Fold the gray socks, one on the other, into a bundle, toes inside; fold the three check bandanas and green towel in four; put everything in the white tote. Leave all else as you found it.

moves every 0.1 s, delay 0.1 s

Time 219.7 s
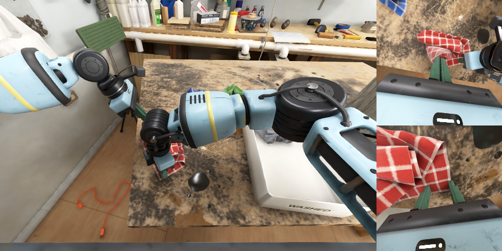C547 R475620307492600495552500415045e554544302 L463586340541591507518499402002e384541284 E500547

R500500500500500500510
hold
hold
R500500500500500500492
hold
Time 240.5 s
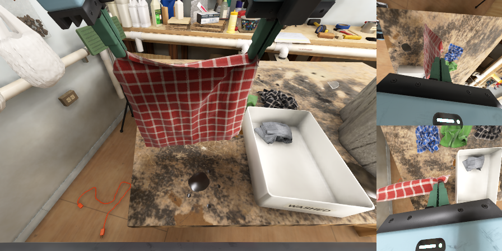C547 R532528325498593537600500506002e603502280 L466526325512594532502467595002e393499275 E500547

L495500500500505502500
L495500499499506502500
L495500500499506501500
L502500501501497500500
hold
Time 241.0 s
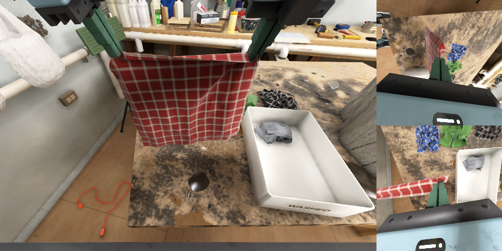C547 R532528325497593537600500506002e603502280 L463526325513595530512468594002e392500275 E500547

hold
hold
hold
hold
R502502489 L502500489499502500500
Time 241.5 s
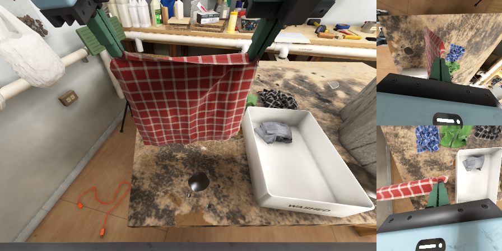C547 R532528325498593537600500506002e603502280 L464526325511594532507467594002e393499275 E500547

R504504479499500500500 L504501478499503500500
R506507474498500500500 L506503473500505501500
R506510476 L507506475499506501500
R505514485498500499500 L507509484498505501500
R504516495 L505512494499504500500
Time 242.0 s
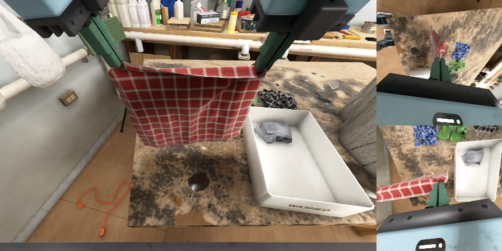C547 R535532314498593536600500506002e608504277 L467528314513595530514468594002e391499274 E500547

R503519506 L503518506e500505504
R503520515499500500500 L502521515500501500500e501507506
R502519520 L502520519
R502517522 L502517521
R501513523e498506505 L502513523
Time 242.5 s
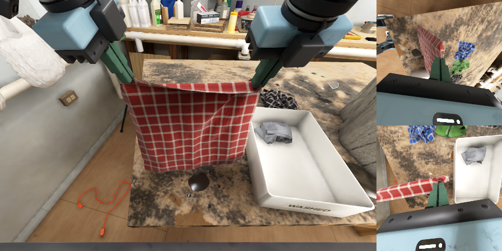C547 R536541320498594534600500506002e609509280 L469537319513595529517469594002e392503277 E500547

R501512523e497505505 L501512524
R501511524e496506506 L500512524
R501512525 L500512524
R500513524 L501513523
R500514522 L500514523
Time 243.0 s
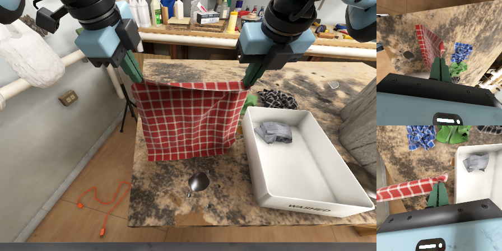C547 R537548333498594534600500506002e606513283 L469544332514595529517469594002e395507283 E500547

R500515521 L500515521
R500516521 L500516520
R499516521 L500517520
R500517520 L500517521e507506507
R500518520 L500518520
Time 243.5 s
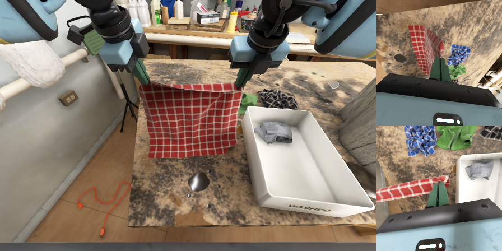C547 R537557344498594534600500506002e603518287 L469552344514595529517469594002e399512287 E500547

R500518519 L500518519
R500518519 L500519519
R500518519501500500500 L500519519
R500519519 L500519518
R500519519502500500500 L500518518
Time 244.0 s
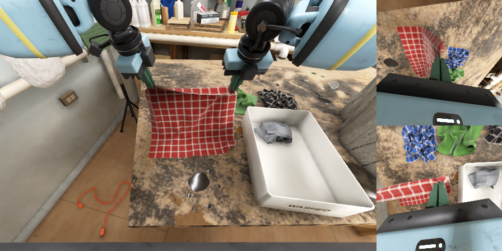C547 R537567355498594534600500506002e599524291 L469562354513595528517469594002e402518291 E500547

R500518519 L500519518
R500518518503500500500 L500520518
R499519518 L500519518
R500520518503500500500 L500519517
R500520517 L500520517e510509506
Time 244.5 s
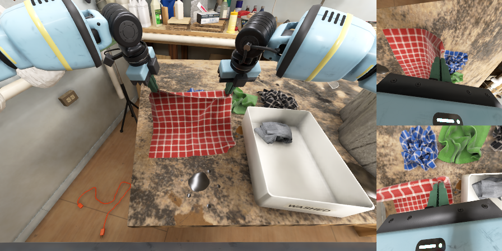C547 R536577365498593537600500506002e596530294 L469573364514595529517469594002e407525295 E500547

R500519516502500501500e494508504 L500520517e511508506
R500515513502500501500 L500516513
R500510510502500500500 L500511509
R500506505 L500506505
hold
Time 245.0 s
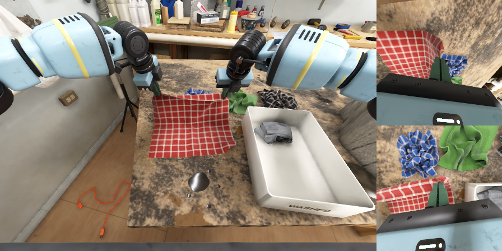C547 R536585372498591540600500506002e593533296 L469581371514595529517469594002e411528298 E500547

hold
hold
hold
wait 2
R498500502501500500500 L498499502
R495500505 L496499505501500500500
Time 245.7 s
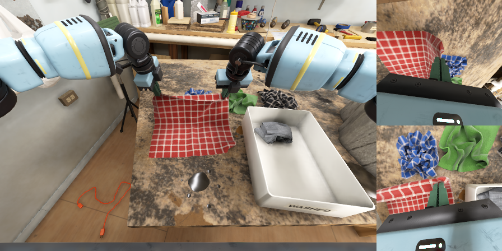C547 R536585372498591541600500506002e593533296 L469581372514595529517469594002e411528298 E500547

R493500507502500500500 L493500508502500500500
R492499509 L491500509502500500500
R492499509502500500500 L491499510502500500500
R491499509503499500500 L491499510503500500500
R492499509503499500500 L491499510503500500500
